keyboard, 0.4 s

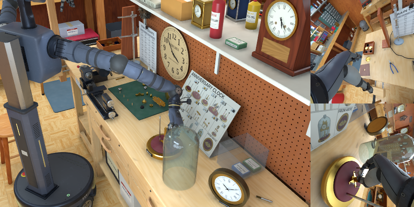R 82 1027 1302, -42 88 -20, 47 3 -88, 8, tips 16 31 124, 15 64 125, 6 45 63, -10 43 56, -22 42 50. L -581 654 2196, 0 100 0, -48 0 -88, 96, tips 15 12 123, 21 -106 124, 4 -106 125, -13 -107 122, -28 -104 102. Base. Camera 1111, 0 54 84, 100 0 0

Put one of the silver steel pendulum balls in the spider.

R> d1 f5 s1 x8
